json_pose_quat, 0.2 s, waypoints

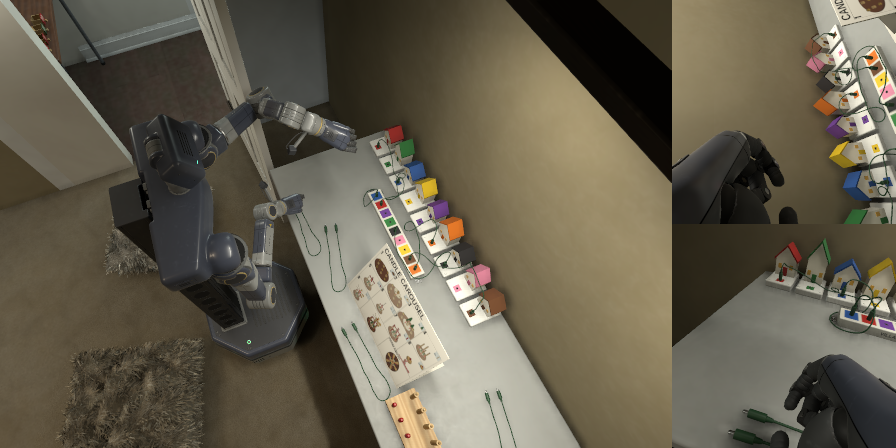R 334 154 72, 0 46 -89, 100 1 0, 11, tips 18 28 106, 17 66 108, 6 44 74, -10 41 66, -22 39 60. L 559 75 453, 56 32 -76, -50 87 0, 11, tips 17 -28 106, 18 -65 108, 6 -43 75, -10 -40 66, -22 -39 60. Base. Camera 237 -743 1607, 14 43 -89, 93 -36 -3
{"right": {"position": [0.334, 0.154, 0.072], "rotation": [0.166, -0.685, -0.689, -0.168], "gripper": 0.011, "thumb": [0.018, 0.028, 0.106], "index": [0.017, 0.066, 0.108], "middle": [0.006, 0.044, 0.074], "ring": [-0.010, 0.041, 0.066], "little": [-0.022, 0.039, 0.060]}, "left": {"position": [0.559, 0.075, 0.453], "rotation": [0.332, -0.242, 0.907, 0.089], "gripper": 0.011, "thumb": [0.017, -0.028, 0.106], "index": [0.018, -0.065, 0.108], "middle": [0.006, -0.043, 0.075], "ring": [-0.010, -0.040, 0.066], "little": [-0.022, -0.039, 0.060]}, "base": [0.000, 0.000, 0.000]}

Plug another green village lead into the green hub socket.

{"right": {"position": [0.331, 0.170, 0.044], "rotation": [0.171, -0.667, -0.707, -0.163], "gripper": 0.012, "index": [0.017, 0.065, 0.108], "little": [-0.021, 0.039, 0.059]}, "left": {"position": [0.559, 0.076, 0.453], "thumb": [0.018, -0.028, 0.106], "ring": [-0.010, -0.041, 0.065], "little": [-0.021, -0.039, 0.060]}}
